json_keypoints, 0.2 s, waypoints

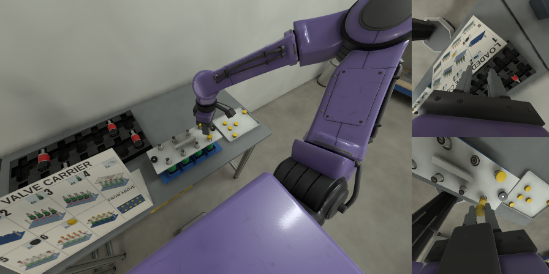R 407 -238 195, -4 -1 -100, 64 -77 -2, 23. L 461 421 330, 0 0 -100, 83 56 0, 36. Base. Head -33 56. Camera 110 -38 668, 47 -30 -83, -54 -84 0
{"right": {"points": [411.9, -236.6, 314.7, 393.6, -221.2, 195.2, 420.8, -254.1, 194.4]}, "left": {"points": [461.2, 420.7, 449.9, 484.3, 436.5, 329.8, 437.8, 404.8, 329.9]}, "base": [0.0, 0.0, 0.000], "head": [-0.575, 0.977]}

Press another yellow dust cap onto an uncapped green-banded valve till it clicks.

{"right": {"points": [403.7, -187.4, 317.7, 396.5, -180.3, 197.7, 411.3, -193.7, 197.7]}, "left": {"points": [461.2, 420.7, 449.8, 484.2, 436.4, 329.7, 437.8, 404.7, 329.8]}, "base": [-0.1, 0.0, 0.000]}
